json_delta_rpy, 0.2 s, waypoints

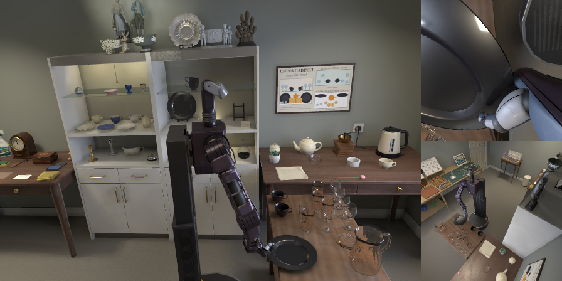R 341 -59 695, 81 58 -7, -16 11 -98, 14, tips 13 25 105, 18 52 105, 3 52 105, -11 52 102, -23 54 92. Base. Camera 0 -1311 1790, 4 94 -35, 100 -6 -6

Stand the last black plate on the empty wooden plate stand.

{"arm": {"position": {"x": -0.3, "y": -0.1, "z": -0.1}, "rotation": {"roll": -0.1, "pitch": -0.3, "yaw": 0.0}, "grip": 0.08, "thumb": {"thumb_x": 0.0, "thumb_y": 4.0, "thumb_z": 0.0}, "index": {"index_x": 0.0, "index_y": -5.0, "index_z": 0.0}, "middle": {"middle_x": 0.0, "middle_y": -5.0, "middle_z": 0.0}, "ring": {"ring_x": 0.0, "ring_y": -6.0, "ring_z": 0.0}, "little": {"little_x": 0.0, "little_y": -5.0, "little_z": 0.0}}, "base": {"forward": -0.2, "left": -0.4, "turn_left": -0.1}}
